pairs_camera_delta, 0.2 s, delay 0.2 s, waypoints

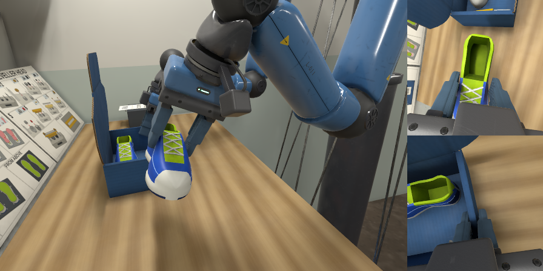R -183 -15 743, -42 88 20, -27 -33 90, 13. L -50 9 376, -43 75 51, 89 25 37, 48. Base. Camera 322, -3 -93 -35

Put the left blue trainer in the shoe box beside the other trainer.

R: position x=+2 y=-4 z=-1 rotation rx=+0.1 ry=-0.1 rz=+0.0 grip=+21 | L: position x=+0 y=+0 z=+0 grip=-9 | base forward=+0 left=+0 turn_left=+0.0
